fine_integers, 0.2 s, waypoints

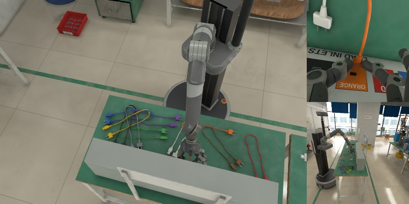R 627 336 869, 30 23 -92, -58 82 2, 16, tips 0 -22 175, 30 93 177, 0 18 177, -30 93 177. Base. Camera 1091 554 2471, -35 -35 -87, -64 77 -5
62650,33637,86892,-8319,26372,1878,1638,0,-2183,17478,3034,9278,17736,0,1785,17703,-3035,9277,17737,0,0,0

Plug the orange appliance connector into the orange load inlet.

64442,34513,86856,-8319,26345,1880,71,0,-630,16844,3034,9361,17694,0,-539,16667,-3034,9360,17695,4,0,11
